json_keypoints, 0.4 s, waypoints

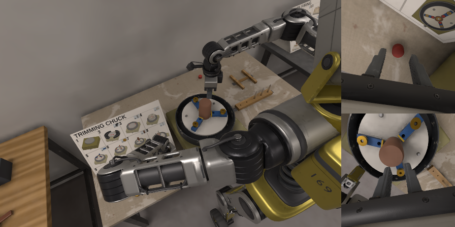R 399 67 295, 1 0 -100, 84 -55 0, 25. L 298 356 45, 0 0 -100, 27 -96 0, 46. Base. Camera -45 385 895, 57 -16 -80, -42 -90 -12
{"right": {"points": [398.0, 66.7, 414.9, 379.7, 79.4, 294.8, 417.5, 54.8, 294.9]}, "left": {"points": [297.9, 356.0, 164.8, 307.1, 324.3, 44.9, 289.6, 387.6, 44.8]}, "base": [0.0, 0.0, 0.000]}

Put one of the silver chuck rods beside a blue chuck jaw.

{"right": {"points": [410.4, -77.0, 344.2, 391.6, -64.3, 224.2, 429.7, -89.1, 224.3]}, "left": {"points": [298.0, 355.7, 165.0, 307.2, 324.1, 45.0, 289.7, 387.4, 45.0]}, "base": [0.2, 0.0, 0.000]}
